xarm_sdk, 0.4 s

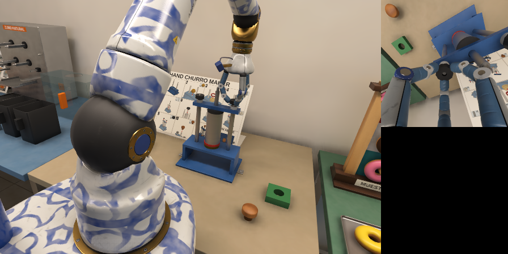R 554 -63 273, -1 0 -100, 84 54 -1, 25, tips 0 -20 146, 18 10 146, -18 11 146. Base. Camera -162 -204 511, 83 34 -44, 40 -91 5
arm.set_servo_cartesian([554.0, -63.1, 272.8, -179.5, -0.1, 122.5])
arm.set_gripper_position(149)
arm.move_thumb(0.0, -20.0, 145.9)
arm.move_index(17.5, 9.7, 146.0)
arm.move_middle(-18.4, 10.6, 146.4)
base.move(0.0, 0.0, 0.0)

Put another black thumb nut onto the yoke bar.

arm.set_servo_cartesian([554.3, -62.8, 271.5, -179.4, -0.3, 66.8])
arm.set_gripper_position(61)
arm.move_thumb(0.0, -10.7, 142.0)
arm.move_index(5.2, 3.0, 139.7)
arm.move_middle(-5.0, 1.4, 139.6)
base.move(0.1, 0.0, 0.0)
